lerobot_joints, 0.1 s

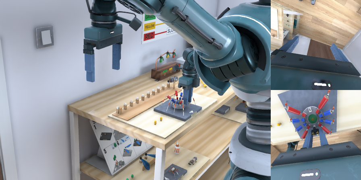R joints 19 71 -45 118 -117 79 49, 328 -338 72, -1 0 -100, -14 -99 0, 23. L joints -28 126 41 119 121 -81 47, 369 265 372, 0 0 -100, 0 100 0, 110. Torso joints 480. Base. Camera -93 944 647, 44 -82 -37, -87 -49 3
{"right_j1.pos": 18.9, "right_j2.pos": 70.8, "right_j3.pos": -44.5, "right_j4.pos": 117.6, "right_j5.pos": -117.2, "right_j6.pos": 78.7, "right_j7.pos": 48.8, "right_grip.pos": 21, "left_j1.pos": -28.5, "left_j2.pos": 126.1, "left_j3.pos": 40.7, "left_j4.pos": 118.7, "left_j5.pos": 120.6, "left_j6.pos": -80.8, "left_j7.pos": 47.3, "left_grip.pos": 100, "t1.pos": 480.1, "forward.pos": 0.0, "left.pos": 0.0, "turn_left.pos": 0.0}

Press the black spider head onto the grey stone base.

{"right_j1.pos": 18.8, "right_j2.pos": 70.7, "right_j3.pos": -44.6, "right_j4.pos": 116.9, "right_j5.pos": -117.6, "right_j6.pos": 78.0, "right_j7.pos": 48.2, "right_grip.pos": 0, "left_j1.pos": -28.7, "left_j2.pos": 126.5, "left_j3.pos": 40.8, "left_j4.pos": 118.4, "left_j5.pos": 120.8, "left_j6.pos": -80.7, "left_j7.pos": 47.3, "left_grip.pos": 100, "t1.pos": 479.8, "forward.pos": 0.0, "left.pos": -0.1, "turn_left.pos": 0.0}
